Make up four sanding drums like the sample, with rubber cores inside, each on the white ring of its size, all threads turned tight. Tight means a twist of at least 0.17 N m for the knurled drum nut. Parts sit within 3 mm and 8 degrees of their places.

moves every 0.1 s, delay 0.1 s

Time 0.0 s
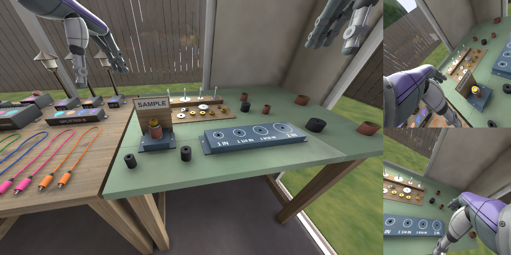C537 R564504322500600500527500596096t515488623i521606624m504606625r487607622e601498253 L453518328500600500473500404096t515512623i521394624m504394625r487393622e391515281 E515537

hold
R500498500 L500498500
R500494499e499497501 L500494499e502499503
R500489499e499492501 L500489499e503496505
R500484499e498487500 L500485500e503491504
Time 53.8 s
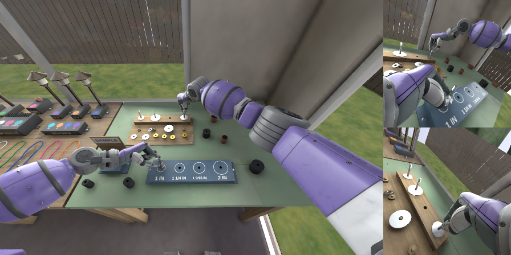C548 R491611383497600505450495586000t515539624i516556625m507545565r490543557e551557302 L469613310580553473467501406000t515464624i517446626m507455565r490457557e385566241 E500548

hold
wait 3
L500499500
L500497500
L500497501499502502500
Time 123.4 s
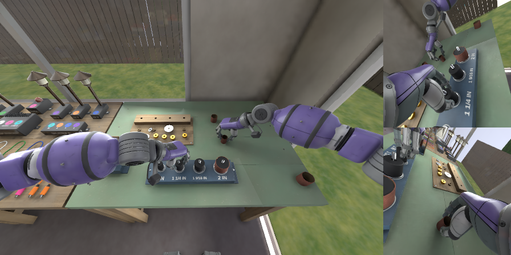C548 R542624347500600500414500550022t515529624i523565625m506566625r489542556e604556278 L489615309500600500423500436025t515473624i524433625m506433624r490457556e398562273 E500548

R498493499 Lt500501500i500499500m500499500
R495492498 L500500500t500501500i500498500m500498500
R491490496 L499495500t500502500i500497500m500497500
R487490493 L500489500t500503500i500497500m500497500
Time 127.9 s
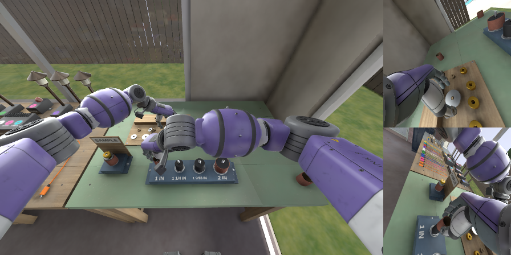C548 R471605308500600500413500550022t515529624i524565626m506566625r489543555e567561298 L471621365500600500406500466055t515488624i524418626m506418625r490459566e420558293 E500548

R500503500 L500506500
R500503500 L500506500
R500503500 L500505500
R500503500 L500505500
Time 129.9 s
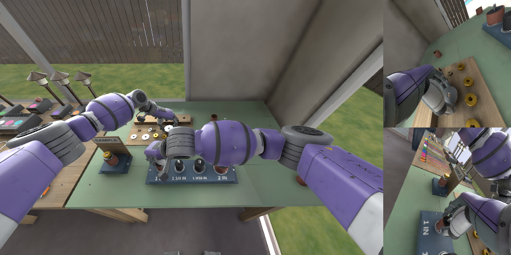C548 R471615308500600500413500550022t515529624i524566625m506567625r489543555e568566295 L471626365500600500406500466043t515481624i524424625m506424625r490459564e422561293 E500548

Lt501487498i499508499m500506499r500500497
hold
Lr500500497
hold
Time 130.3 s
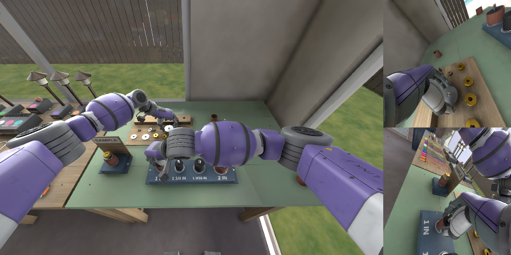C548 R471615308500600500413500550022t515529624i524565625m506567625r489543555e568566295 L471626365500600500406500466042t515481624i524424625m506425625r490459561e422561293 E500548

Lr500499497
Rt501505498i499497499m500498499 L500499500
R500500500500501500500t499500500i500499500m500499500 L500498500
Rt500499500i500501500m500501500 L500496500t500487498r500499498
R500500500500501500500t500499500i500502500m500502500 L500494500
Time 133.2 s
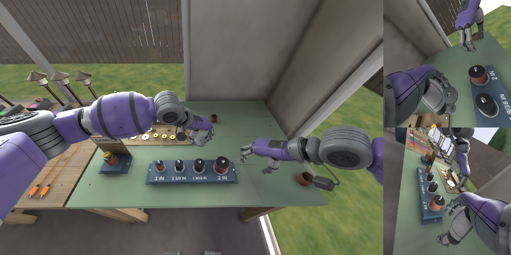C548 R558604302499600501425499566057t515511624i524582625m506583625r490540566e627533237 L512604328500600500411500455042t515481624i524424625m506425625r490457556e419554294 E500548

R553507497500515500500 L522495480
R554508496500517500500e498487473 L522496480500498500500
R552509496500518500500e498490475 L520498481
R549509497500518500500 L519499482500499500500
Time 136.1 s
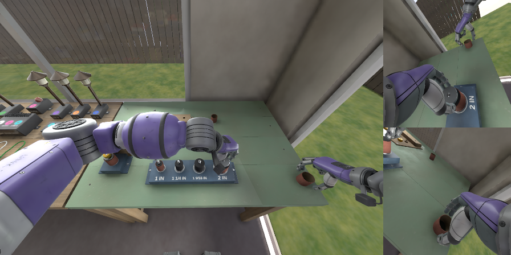C548 R613623299500600500482500598057t515511624i524582625m506583625r490540566e627526220 L531609310500600499414500450042t515481624i524424625m506425625r490457556e434562297 E500548

L500505500
R500501500t500507500i499494500m500495500 L500504500
Rt500512500i499489500m500489500 L500503500
Rt500502500i500499500m500498500
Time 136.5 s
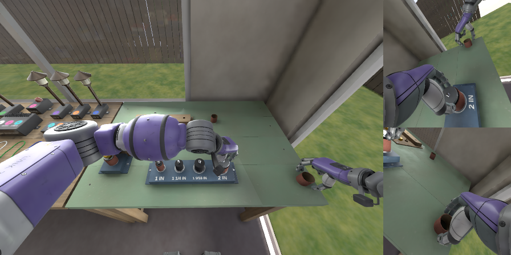C548 R613623299500600500482500598051t515514624i524579625m506580625r490540566e627526220 L531610310500600500414500450042t515481624i524425625m506425625r490457556e434563297 E500548

Rt500506500i500498500m500498500r500500499 L500500500500500500500
Rt500502500i500496500m500497500r500500501
Ri500495500
Rt500499500i500495500m500495500r500500501
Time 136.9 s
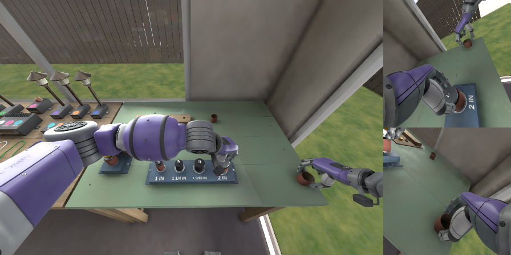C548 R613623299500600500482500598040t515519624i524573626m506574625r490540566e627526220 L531610310501600500414500450042t515481624i524425625m506425625r490457556e434563297 E500548

Rt500504499i500499499m500500499r500500499
Rt501510498i500498499m500499499r500500497
Rt501515497i499496499m500497499 Lt501489498i500506499m500504499
R499496500t501513498i499494499m500495499r500500497 Lt500496500i500502500m500501500
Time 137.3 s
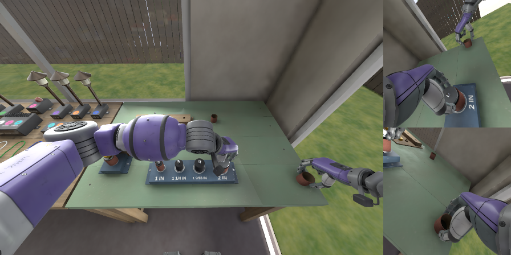C548 R613623299500600500482500598038t515521624i524573625m506574625r490540564e627526220 L531610310501600500414500450042t515482624i524425625m506425625r490457556e434563297 E500548

R498491500500498500500i499493499m500494498r500500497 L500500500500501500500t500501500i500499500m500499500
R493488501500495500500m500493498r500500497 Lt500501500
R488487501500491500500r500500497 L500499500t500501500i500498500m500498500
R481486502500487500500r500500497 L500496500t500502500i500497500m500497500
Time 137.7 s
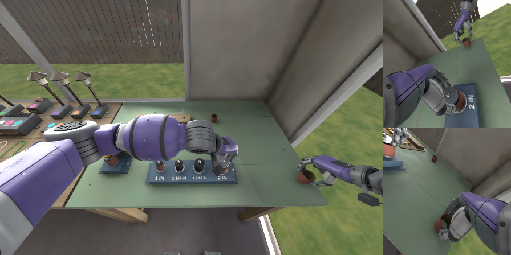C548 R610619299500600500475500597036t515522624i523573625m506573625r490540561e627524219 L531610310501600500413500450046t515484624i524423625m506424625r490457556e434563297 E500548

R477486502500484500500 L500492500t500499500i500503500m500502500r500503510
R472486503500482500500m500495499r500501497 L500486500i500505500m500505500
R471487503500481500500 L499482501m500505500
R467487503500481500500 L494484504500499500500i500505500m500504500r500500503
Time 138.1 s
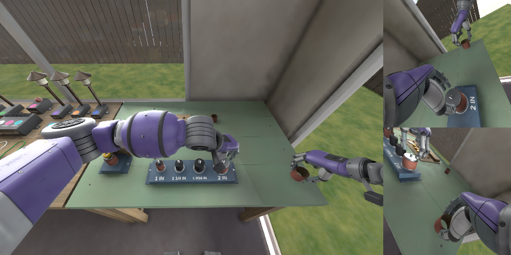C548 R600613300500600500455500589036t515522624i523573625m507573625r490541558e627523220 L531606310501600500413501451043t515483624i524426625m506426625r490460564e434561297 E500548

R465487503500481500500r500501499 L487489508500498500500t501494500i499502500m500501500
R462487504500482500500 L478495512500496500500t500498500i500502500m500501500
R458487505500482501500 L470499517500494500500t500495500m500501500
R454487505500483501500r499502499 L465503521499493500500i500503500m500503500
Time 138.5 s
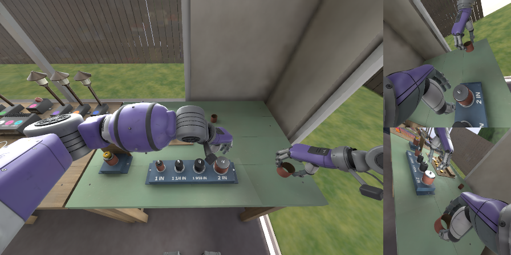C548 R582607302500600500429500570036t515522624i524573625m507573625r490542556e628526226 L522602315501600500416501445036t515480624i524429625m506429625r490460566e426558296 E500548

R451486505500484500500 L462505523499492500500t500498500i500501500m500501500e470494488
R449486505500487500500 L461508523500492500500t500499500e471494487
R450487505500490500500 L461509522500492500500t500499500i500499500
R449488505500494501500 L460510522500492501500
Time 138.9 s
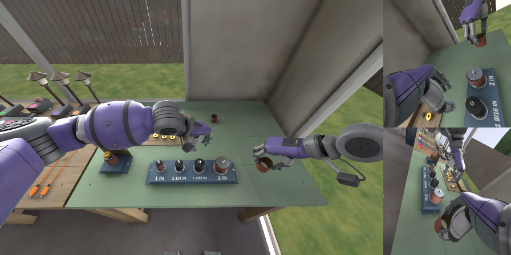C548 R560601304500600500416500554036t515522624i524573625m507573625r489544555e627533238 L505605325501600499423500436033t515477625i524430625m506430625r490460566e413556290 E500548

R448488505500497501500 L460510523500492501500
R448489505500500500500e488515543 L461511523500492500500
R447490505500504500500e483516547 L461511523500491500500
R447492505500508500500e478519548 L461511523500491500500
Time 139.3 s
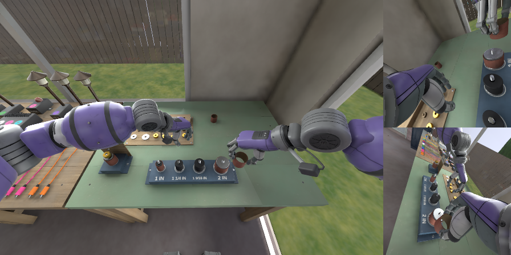C548 R537596306500600500416500554036t515522624i524573625m507573625r489544555e622541256 L488609335500600499432500427032t515477625i524430625m506430625r490460566e404555284 E500548

R448494505500511501500e472521548 L462511522500492500500
R449495505500514501500 L461512523501492500500
R455498504500515501500 L463513522501493500500
R464502503500514501500 L463512521500493500500
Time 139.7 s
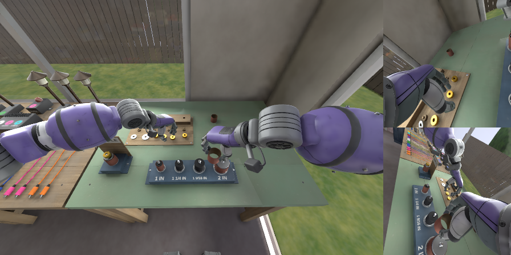C548 R518594308500600500426500567036t515522624i524573625m507573625r489544555e612548272 L473614344501600500440500420032t515477625i524430625m506430625r490460566e400555280 E500548

R475507502500511500500 L466511519500493500500e494496495
R487513501500506500500 L472509516500494501500
R495518500 L478507513500495501500
R500517500 L486505508500497500500
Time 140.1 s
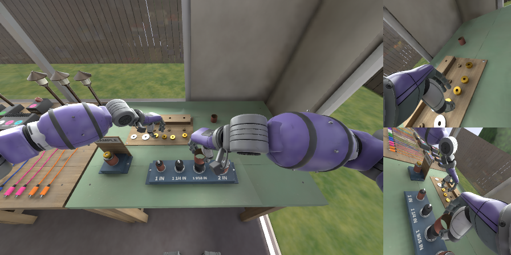C548 R509598309500600500435500576036t515522624i524573625m507573625r489544555e600556282 L459619352500600499448499415032t515477625i524430625m506430625r490460566e397554278 E500548

R500513500 L491503505501498500500
R500508500 L495502503
R500502500
hold
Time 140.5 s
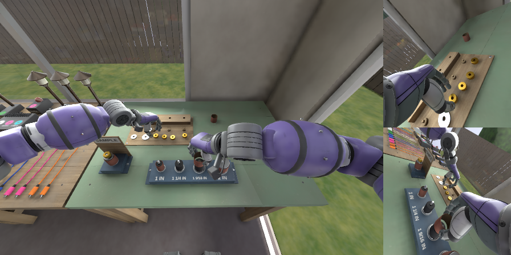C548 R509603309500600500435500576036t515522624i524573625m507573625r489544555e600559281 L456620354500600500450500413032t515477625i524430625m506430625r490460566e397554277 E500548

hold
hold
R501501500500501500500 L501501500
R501502500 L501502501
R501503500 L500504501
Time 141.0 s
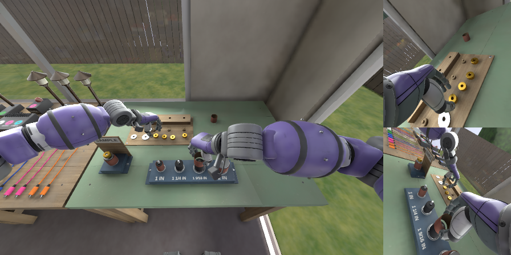C548 R509603309500600500436500577036t515522624i524573625m507573625r489544555e600559280 L456620354500600500450500413032t515477625i524430625m506430625r490460566e397554277 E500548

R501504500 L500505500
R500504500 L500505500
R500503500 L500504500
R500503500 L500505500
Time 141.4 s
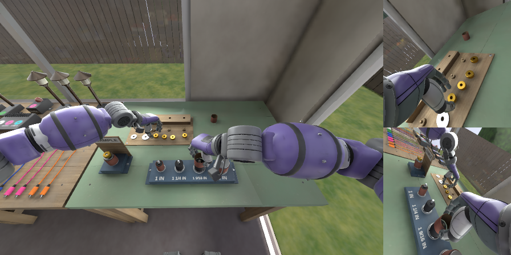C548 R509605309500600500436500577036t515522624i524573625m507573625r489544555e600560280 L456622354500600500450500413032t515477625i524430625m506430625r490460566e397555277 E500548

R500503500 L501505500
R500503500 L501505500
R500503500 L500505500
R500504500 L499505500
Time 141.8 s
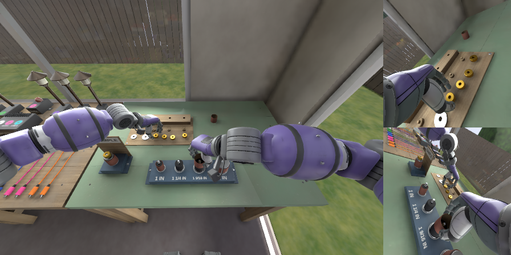C548 R509606309500600500436500577036t515522624i524572625m507573625r489544555e600560280 L456624354500600500450500413032t515477625i524430625m506430625r490460566e398556277 E500548

R500505500 L499505500
R500507500 L500504500
R500506500
R500505500
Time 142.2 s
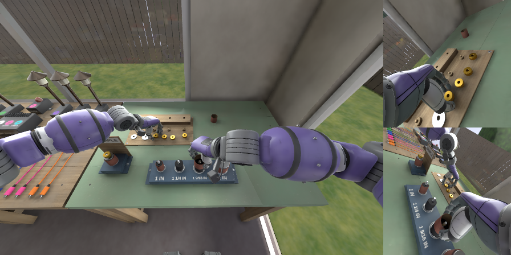C548 R509609309500600500436500577037t515521624i524573625m507574625r489544555e600562279 L456626354500600500450500413032t515477625i524430625m506430625r490460566e398557277 E500548

R500505500 L500500500t500497500i500503500m500502500
R500505500 Lt500495500i500505500m500505500
R500505500 Lt500495500i500505500
R500505500 Lt500495500i500505500m500505500
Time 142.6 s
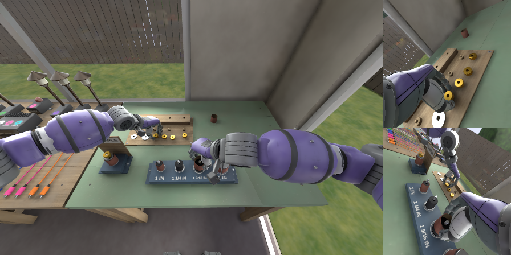C548 R509611309500600500436500577037t515521624i524573625m507574625r489544555e600562278 L456626354500600500450500413026t515474625i524433626m506433625r490460566e398557277 E500548

R500505500 Lt500495500i500505500m500505500
R500505500e500499501 Lt500498500i500502500m500502500
R500505500 Lt500495498i500502499m500501499r500500499
R500505500 Lt501490497i499503498m500503498r500500497
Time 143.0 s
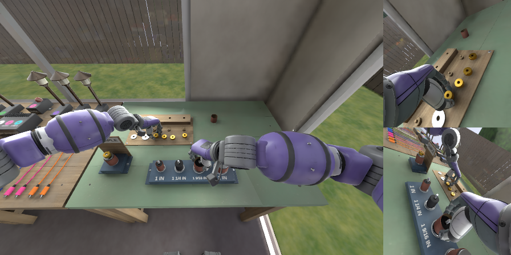C548 R509613309500600500436500577037t515521624i524573625m507574625r489544555e600563278 L456626354500600500450500413020t515471625i524437626m506436625r490460566e398557277 E500548

R500505500 Lt501487496i499505498m500505498
R500504500 Lt501489497r500500497
R500503500 Li499506499m500506498r500500497
hold
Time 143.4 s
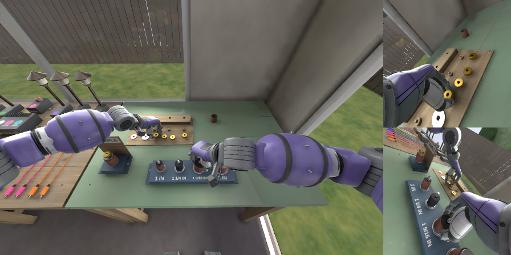C548 R509615309500600500436500577037t515521624i524573625m507574625r489544555e600564278 L456626354500600500450500413018t516469624i524437625m506436625r490459562e398557277 E500548

R500500500 Lt500489497r500500497
Li499506498r500499497
hold
Rt501510498i500495499m499496499 Lr500499497
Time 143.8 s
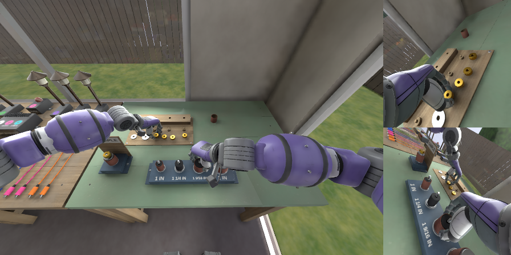C548 R509615309500600500436500577037t515521624i524573625m507574625r489544555e600564278 L456626354500600500450500413018t515469624i524437625m506436625r490459558e398557277 E500548

R500500500500501500500t500504500i500498500m500498500 L500498500
Rt500499500i500501500m500501500 L500496500
Rt500499500 L500493500t501489497r500499499
R500499500t500499500i500502500m500502500 L501490499
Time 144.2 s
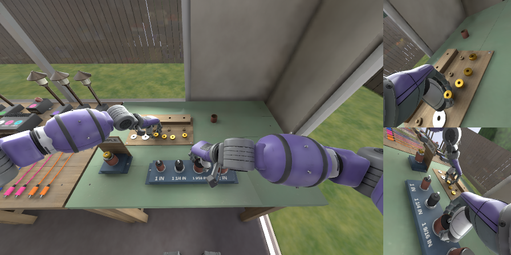C548 R509615309500600500437500577040t515519624i524574625m506575625r489544555e600564278 L456625354500600500450500413018t515469624i524437625m506436625r490458556e398557277 E500548

R500494500t500498500i500502500m500502500 L505487497500501500500
R500488500t500495500i500505500m500505500r500499501 L510485495499502500500
R500480500t500492500i500507500m500507500r500498505 L515484492499502500500
R501475501t500498500i500501500m500501500 L520484488500503500500
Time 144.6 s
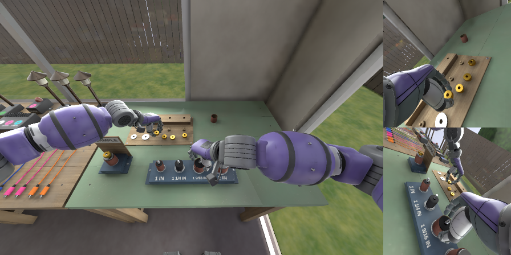C548 R509611309500600500437500577047t515516624i524577625m506579625r489543556e600563278 L459619352500600499449500414018t515469624i524437625m506436625r490457556e397555277 E500548

R502478505500502499500i499500500m500499500r501499505 L523484486500503500500
R504485511500504499500i500499500r501499505 L525485485500503500500e503495505
R507493523500506500500t500501500r501499505 L527488485500504500500
R511498536500509500500r500499504 L528489484500504500500
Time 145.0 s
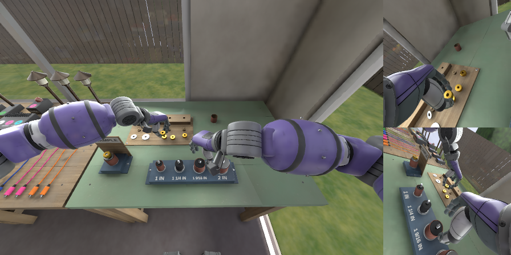C548 R511603314500600500441500581049t515515624i524579625m506579625r490541564e600558281 L471612345500600500444500417018t515469624i524437625m506436625r490457556e399553280 E500548

R514501544500511500500e499494505 L527490484499504500500
R516503548500513500500e497494507 L527490484500504500500
R517505551500514500500 L528492484500504500500
R516506552501513500500 L529493483500504500500
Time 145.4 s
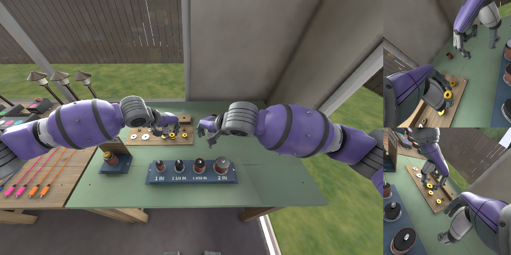C548 R517604332500600499455501589049t515515624i524579625m506579625r490540566e599556283 L481608339500600500440500420018t515469624i524437625m506436625r490457556e401553282 E500548

R517507551501513500500 L528492484500503500500
R517509552501514500500 L529493483499504500500
R517509552501514500500e482500513 L529493483499504500500e515501512
R517510551501514500500e480499514 L529494483500504500500e516501512
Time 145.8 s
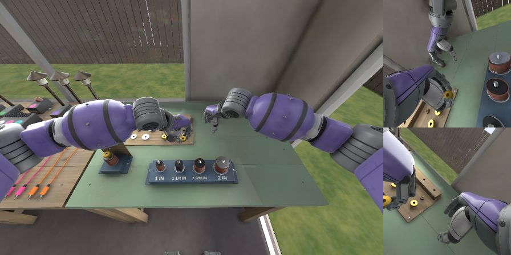C548 R524607354500600499473501596049t515515624i524579625m506579625r490540566e594557287 L494605332500600499436499424018t515469624i524437625m506436625r490457556e407555286 E500548

R516511551501513500500e476500515 L529494483500504500500e517502511
R515513548501513500500 L529495483500504500500e519504511
R513511541501511500500 L528495484500504499500e520504510
R511511533501509499500 L528496483500504499500e521504510
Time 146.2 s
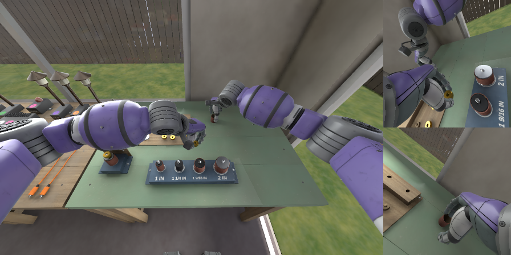C548 R532612377499600499494501600049t515515624i524579625m506579625r490540566e581557295 L508602323500600500431500428018t515469624i524437625m506436625r490457556e416557292 E500548

R507509523501506499500 L529497483500504500500e523503511
R503508512501503500500 L529497483500504500500
R501504505 L528497484500504500500
R501502501 L526498484500503500500
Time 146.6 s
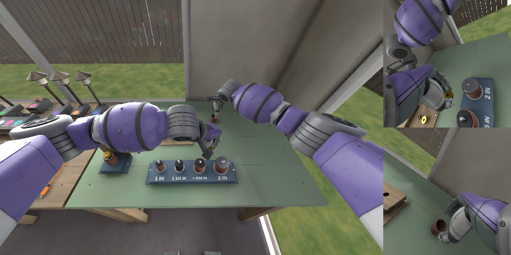C548 R534615384500600500500500600049t515515624i524579625m506579625r490540566e575557297 L519601317500600500427500432018t515469624i524437625m506436625r490457556e424558295 E500548

L522500486500503500500
L519501489
L516501491500502500500
L512502493500502500500
